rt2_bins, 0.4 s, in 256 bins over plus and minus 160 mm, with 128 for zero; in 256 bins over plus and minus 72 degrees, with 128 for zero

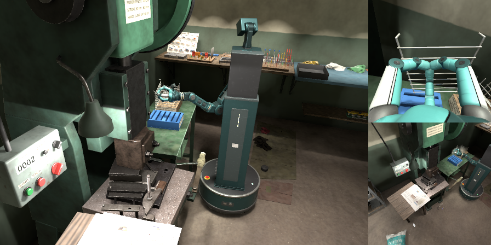R -201 590 1046, 3 100 5, 97 -2 -25, 1, tips 0 -8 137, 7 4 137, -9 5 137. Base. Camera -1889 109 1754, 87 14 -47, 18 -98 3

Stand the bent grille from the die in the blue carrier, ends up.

0 126 130 103 117 153 127 255 128 128 128 128 128 128 128 128 128 128 128 128
